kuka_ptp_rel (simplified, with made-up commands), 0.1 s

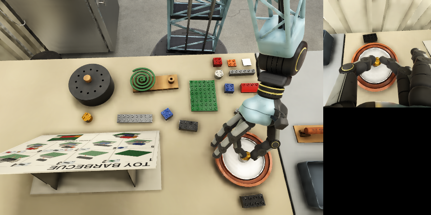R joints 13 53 36 124 41 -53 48, 751 140 79, 73 -9 -68, -7 -100 4, 8, tips 0 -15 175, 30 99 175, 0 16 177, -30 96 176. Torso joints 510. Camera 871 -89 666, -38 -7 -92, -9 100 -4

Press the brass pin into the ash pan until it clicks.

PTP_REL {A1 -0.06, A2 0.29, A3 -0.10, A4 -0.10, A5 -0.21, A6 -0.13, A7 0.11}
GRIP(0.0)
